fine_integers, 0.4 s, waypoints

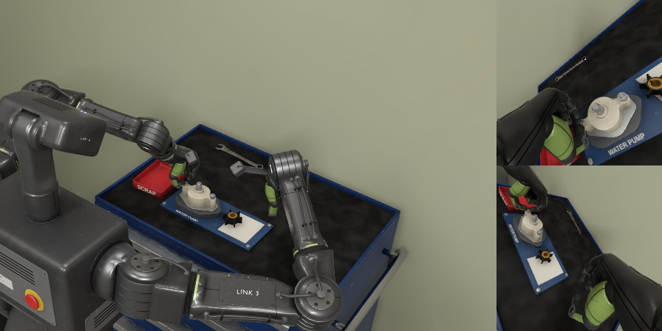R 486 -233 1096, -1 -1 -100, 85 52 -1, 9, tips 17 30 106, 18 64 108, 6 43 74, -10 40 66, -21 39 60. L 513 46 1019, -1 0 -100, -100 1 1, 2, tips 18 -34 105, 19 -58 108, 6 -43 72, -10 -40 64, -22 -39 58. Base. Camera -595 -804 2111, 69 41 -59, 55 -84 6
48565,-23329,109614,-15353,-27299,182,897,1723,2980,10596,1775,6406,10779,607,4348,7410,-992,4004,6611,-2090,3884,5970,51319,4567,101928,22074,-22241,-26,196,1782,-3401,10545,1861,-5847,10775,634,-4348,7157,-995,-4001,6395,-2158,-3917,5793,0,0,0

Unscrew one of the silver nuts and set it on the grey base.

48547,-23362,109636,-15354,-27302,185,914,1728,2971,10597,1747,6365,10777,648,4351,7421,-998,4010,6648,-2060,3882,5969,51100,4487,101838,28562,-12928,21,0,1780,-4116,10260,1954,-5032,10375,637,-4348,6852,-995,-4122,6149,-2071,-3974,5526,-5,-4,0
